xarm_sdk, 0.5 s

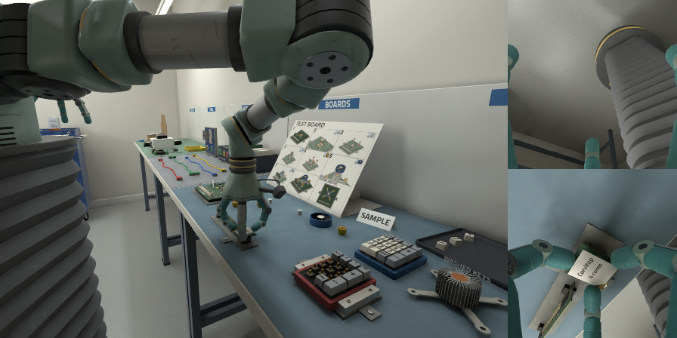R 210 -474 25, 0 0 -100, -49 87 0, 39, tips 0 -27 132, 24 14 132, -24 14 132. L 444 90 283, 0 0 -100, 0 -100 0, 142, tips 0 82 147, 71 -41 147, -71 -41 147. Base. Camera -321 -502 300, 97 1 -22, 1 -100 -1
right.set_servo_cartesian([209.6, -474.2, 25.2, -179.8, -0.2, -150.8])
right.set_gripper_position(233)
right.move_thumb(0.0, -26.6, 132.5)
right.move_index(23.9, 13.8, 132.4)
right.move_middle(-24.3, 14.1, 132.1)
left.set_servo_cartesian([443.8, 89.6, 282.8, -179.9, 0.1, 0.1])
left.set_gripper_position(850)
left.move_thumb(0.0, 82.0, 146.6)
left.move_index(71.1, -41.1, 146.5)
left.move_middle(-71.1, -41.0, 146.5)
base.move(0.0, 0.0, 0.0)

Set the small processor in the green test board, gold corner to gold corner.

right.set_servo_cartesian([271.0, -462.3, 104.7, -179.9, -0.2, -150.7])
right.set_gripper_position(144)
right.move_thumb(0.0, -25.5, 131.6)
right.move_index(21.0, 12.8, 130.8)
right.move_middle(-22.0, 13.3, 130.8)
left.set_servo_cartesian([443.2, 89.8, 282.9, -179.9, 0.1, 0.1])
